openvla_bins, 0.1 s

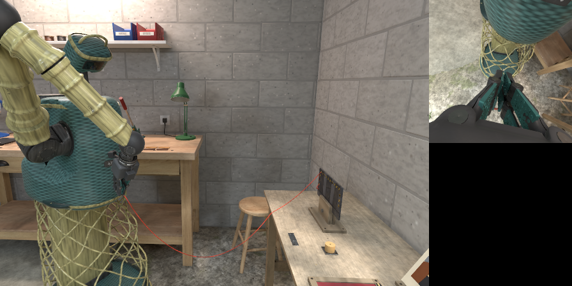R -369 175 1052, -37 75 54, 70 -15 70, 3. Base. Camera 1326, 0 -98 -22

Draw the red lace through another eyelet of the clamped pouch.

128 128 128 128 128 128 0 146 128 134
